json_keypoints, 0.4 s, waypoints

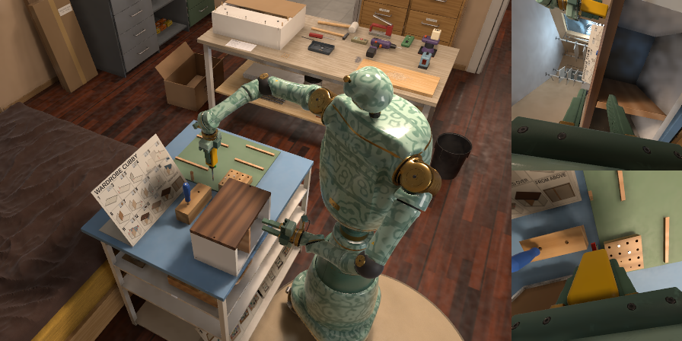R 389 -548 229, 1 -2 -100, -86 -50 1, 42. L 372 -128 183, 53 -85 0, -1 0 -100, 34. Base. Camera 1001 823 1562, -38 -62 -69, -85 52 0
{"right": {"points": [388.1, -545.3, 349.1, 415.8, -532.6, 229.0, 362.4, -563.8, 229.3]}, "left": {"points": [308.4, -26.5, 182.9, 372.0, -128.3, 156.0, 372.2, -128.0, 209.9]}, "base": [0.0, 0.0, 0.000]}

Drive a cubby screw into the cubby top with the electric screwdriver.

{"right": {"points": [327.5, -560.7, 345.4, 350.7, -549.3, 225.4, 305.5, -574.9, 225.5]}, "left": {"points": [308.2, -26.3, 182.9, 371.9, -128.0, 156.0, 372.2, -127.8, 209.9]}, "base": [0.1, 0.1, 0.000]}
